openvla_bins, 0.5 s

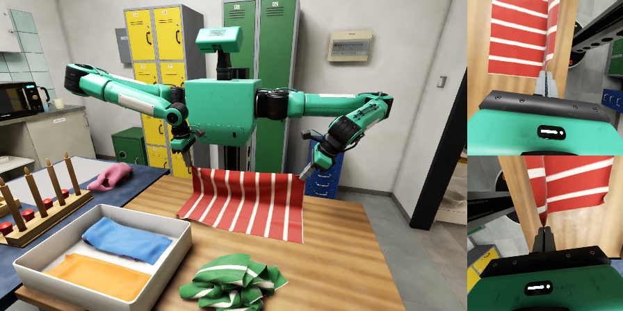R -183 32 898, 11 87 47, -27 49 -83, 2. L 247 74 781, -41 71 56, 30 -48 83, 2. Base. Camera 516, 0 -93 -38

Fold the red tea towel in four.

117 152 98 137 129 125 12 122 151 97 144 131 121 13 128 128 128
